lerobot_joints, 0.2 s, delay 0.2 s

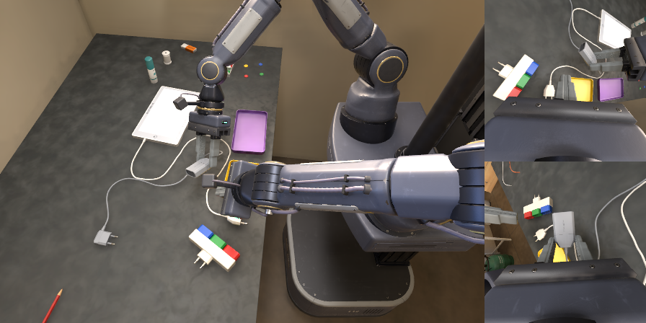R joints -6 46 8 91 22 36 129, 527 29 870, 9 65 -76, 72 -57 -40, 39. L joints 30 22 33 118 -11 17 -2, 482 146 905, 44 -43 -79, -20 -90 38, 0. Torso joints 447. Camera 439 549 1561, 0 -60 -80, -100 1 0
{"right_j1.pos": -6.3, "right_j2.pos": 45.7, "right_j3.pos": 8.4, "right_j4.pos": 91.5, "right_j5.pos": 22.2, "right_j6.pos": 35.5, "right_j7.pos": 129.0, "right_grip.pos": 35, "left_j1.pos": 29.7, "left_j2.pos": 21.6, "left_j3.pos": 33.2, "left_j4.pos": 118.2, "left_j5.pos": -11.3, "left_j6.pos": 17.0, "left_j7.pos": -1.9, "left_grip.pos": 0, "t1.pos": 447.3}

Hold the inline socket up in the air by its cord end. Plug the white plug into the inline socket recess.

{"right_j1.pos": -6.3, "right_j2.pos": 45.7, "right_j3.pos": 8.4, "right_j4.pos": 91.4, "right_j5.pos": 22.2, "right_j6.pos": 35.6, "right_j7.pos": 129.1, "right_grip.pos": 0, "left_j1.pos": 12.5, "left_j2.pos": 20.2, "left_j3.pos": 18.0, "left_j4.pos": 118.4, "left_j5.pos": -22.6, "left_j6.pos": 19.7, "left_j7.pos": 10.1, "left_grip.pos": 38, "t1.pos": 447.3}
